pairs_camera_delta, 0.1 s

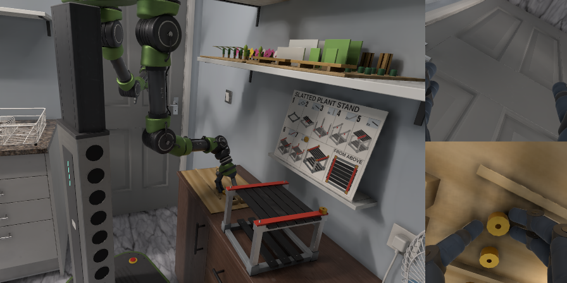R 64 244 1322, -8 94 32, -82 -25 52, 29, tips 0 -23 145, 12 23 146, -12 22 146. L -497 -315 1948, -6 68 73, -76 45 -47, 126, tips 0 75 145, 12 -74 147, -12 -74 147. Base. Camera 1471, 8 -94 -32

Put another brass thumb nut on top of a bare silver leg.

R: position x=+0 y=+0 z=+0 grip=-8 thumb thumb_x=+0 thumb_y=+5 thumb_z=+0 index index_x=+0 index_y=-5 index_z=+0 middle middle_x=+0 middle_y=-4 middle_z=+0 | L: position x=+0 y=+0 z=+0 rotation rx=+0.1 ry=+0.0 rz=+0.0 | base forward=+0 left=+0 turn_left=+0.0
